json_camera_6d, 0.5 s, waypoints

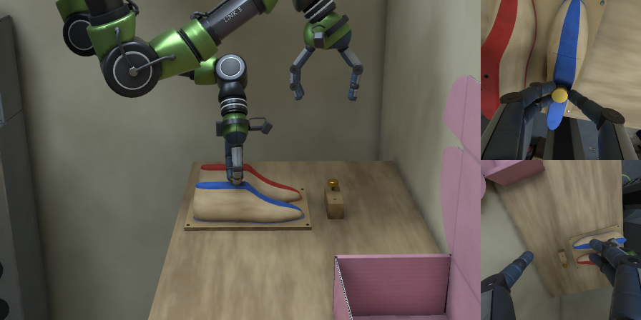R 166 -133 1312, 2 94 34, -97 -6 22, 85, tips 0 -52 146, 12 51 147, -12 51 146. L -10 39 1546, 1 94 34, 9 34 -94, 18, tips 0 18 144, 12 -16 146, -12 -17 146. Base. Camera 669, -2 -94 -34
{"right": {"position": [0.166, -0.133, 1.312], "rotation": [-0.228, 0.333, -0.915, -0.974, -0.062, 0.220], "gripper": 0.085, "thumb": [0.000, -0.052, 0.146], "index": [0.012, 0.051, 0.147], "middle": [-0.012, 0.051, 0.146]}, "left": {"position": [-0.010, 0.039, 1.546], "rotation": [0.996, -0.044, 0.082, 0.092, 0.335, -0.938], "gripper": 0.018, "thumb": [0.000, 0.018, 0.144], "index": [0.012, -0.016, 0.146], "middle": [-0.012, -0.017, 0.146]}, "base": [0.000, 0.000, 0.000]}

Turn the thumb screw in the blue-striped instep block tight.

{"right": {"position": [0.166, -0.132, 1.312], "rotation": [-0.217, 0.333, -0.918, -0.976, -0.054, 0.212], "gripper": 0.085, "thumb": [0.000, -0.052, 0.146], "index": [0.012, 0.051, 0.147], "middle": [-0.012, 0.051, 0.146]}, "left": {"position": [-0.010, 0.037, 1.547], "rotation": [0.775, 0.205, -0.597, -0.631, 0.269, -0.727], "gripper": 0.003, "thumb": [0.000, 0.003, 0.138], "index": [0.012, -0.005, 0.142], "middle": [-0.012, -0.006, 0.142]}, "base": [0.000, 0.000, 0.001]}
